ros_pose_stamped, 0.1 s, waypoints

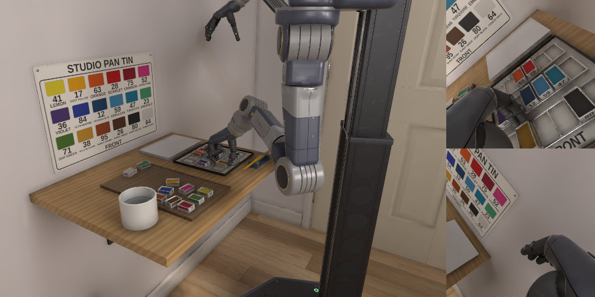R 366 -383 409, 0 0 -100, 100 0 0, 96, tips 15 -12 123, 21 106 124, 4 106 125, -13 107 122, -28 104 102. L 310 -71 27, 2 -1 -100, -93 36 -2, 40, tips 14 -18 124, 23 -73 125, 6 -73 125, -10 -42 56, -22 -41 51. Base. Camera 117 965 495, 17 -91 -37, -98 -18 0
right_pose: {position: {x: 0.3662, y: -0.3832, z: 0.4091}, orientation: {x: -0.707, y: -0.707, z: 0.000, w: 0.002}}
right_gripper: {position: 0.0960}
right_thumb: {thumb_x: 0.0149, thumb_y: -0.0120, thumb_z: 0.1231}
right_index: {index_x: 0.0211, index_y: 0.1056, index_z: 0.1242}
right_middle: {middle_x: 0.0039, middle_y: 0.1063, middle_z: 0.1253}
right_ring: {ring_x: -0.0126, ring_y: 0.1067, ring_z: 0.1216}
right_little: {little_x: -0.0281, little_y: 0.1044, little_z: 0.1022}
left_pose: {position: {x: 0.3098, y: -0.0709, z: 0.0268}, orientation: {x: -0.566, y: 0.824, z: -0.009, w: 0.006}}
left_gripper: {position: 0.0405}
left_thumb: {thumb_x: 0.0145, thumb_y: -0.0180, thumb_z: 0.1242}
left_index: {index_x: 0.0234, index_y: -0.0734, index_z: 0.1254}
left_middle: {middle_x: 0.0064, middle_y: -0.0735, middle_z: 0.1248}
left_ring: {ring_x: -0.0102, ring_y: -0.0416, ring_z: 0.0563}
left_little: {little_x: -0.0218, little_y: -0.0415, little_z: 0.0506}
base: {forward: 0.0000, left: 0.0000, turn_left: 0.000}

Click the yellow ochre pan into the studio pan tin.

right_pose: {position: {x: 0.3657, y: -0.3835, z: 0.4092}, orientation: {x: -0.707, y: -0.707, z: 0.000, w: 0.001}}
left_pose: {position: {x: 0.3101, y: -0.0712, z: 0.0402}, orientation: {x: -0.571, y: 0.821, z: -0.010, w: 0.004}}
left_gripper: {position: 0.0439}
left_thumb: {thumb_x: 0.0145, thumb_y: -0.0163, thumb_z: 0.1243}
left_index: {index_x: 0.0234, index_y: -0.0746, index_z: 0.1254}
left_middle: {middle_x: 0.0065, middle_y: -0.0746, middle_z: 0.1246}
left_ring: {ring_x: -0.0102, ring_y: -0.0411, ring_z: 0.0572}
left_little: {little_x: -0.0216, little_y: -0.0410, little_z: 0.0516}
base: {forward: -0.0001, left: 0.0000, turn_left: 0.000}
